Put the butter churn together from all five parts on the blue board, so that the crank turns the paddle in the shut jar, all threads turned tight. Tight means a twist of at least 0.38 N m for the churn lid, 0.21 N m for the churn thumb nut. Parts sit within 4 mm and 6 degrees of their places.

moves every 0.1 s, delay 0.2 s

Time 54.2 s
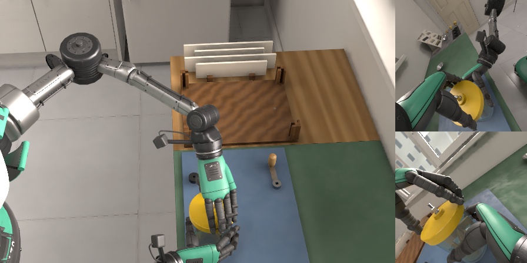C548 R507770412528528592596500471096t513486622i521604625m505598627r488598623l473599605e435757299 L503751415501600500480500598096t518512623i522396625m503395626r488399622l472401605e430694482

Lt486479502
Rt500532505m500488500 L502503500
hold
Lt485479502m502509501r501503500
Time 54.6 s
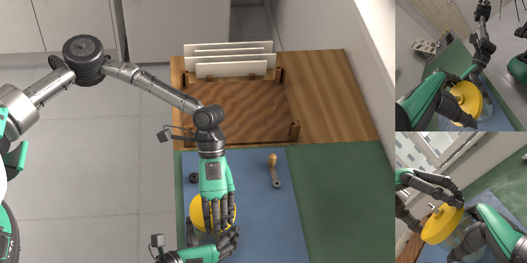C548 R507770413528528592596500471096t513487623i520603625m504598627r488598623l473599605e434757300 L503751415501600500490500600096t518511624i522397625m504395625r488399622l472401605e432695481

Rt500530505i500486504 Lt489480503i500507502
Rt500514503i500493502m500494500r500497500 Lt493491502i500503501m501504501r500501500
Rt499500500i500499500m500500501r500501500 L501503500500501501500t500499500i500499500m499500500r500499500
Rt500499499i500501500m500501500l500501500 Lt500501500m500499500r500498500l500499499
Rt500499499i500501500m500502500r500502500l500502499 L501503500500502501500t499501500i500499500m500498500r500498500l500498499
Rt500499499i500502499m500502500r500502500l500502499 Lt498501499i500498499m500497499r500497500l500497498
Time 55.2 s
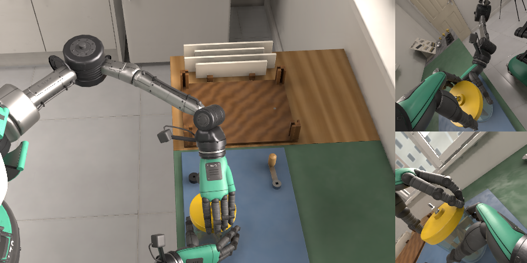C548 R507770412528528592596500471096t514485622i521605624m504599627r488599623l473599605e435757300 L503751415501600500490500600096t520513623i522396625m504395625r488398622l472401605e432695481

Rt500497498i500503498m500503500r500504499l500503498 Lt498501500i500497499m500496499r500496500l500496498
Rt500492496i500510494m500513494r500513494l499513491 L499492500t497506496i499491495m500492495r500491497l500490493
Rt501490495i500512493m500512494r500511495l500512492 L499480500t496513492i499489493m500490493r500491495l499484488
Rt501494496m500512493r500513493l499511492 L507475509500494501500t498514491i499488492m500487491r500489493
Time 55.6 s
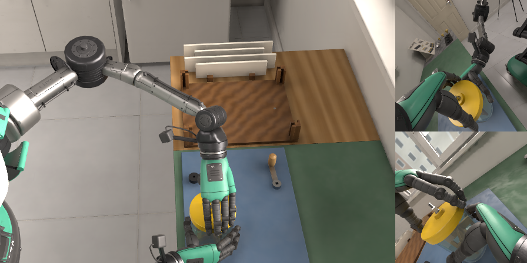C548 R507770413526528592596500473096t514483620i521607623m504602627r487603623l473600604e435757299 L503752415501600500492500600096t519516622i522393624m504391624r488394622l472397603e433695480

Rt498498498m500507495 L518480523500485501500t502507495i500490493m500492495l499491492
Rt500500499m500505497r500505497l499504497 L528491535500477501500t500502499i500495496m500497498r499492495l500497497
Rt501500500 L533503541500473500500t500499500l501500500e496499504
L534511543500471500500t498499499e497499503
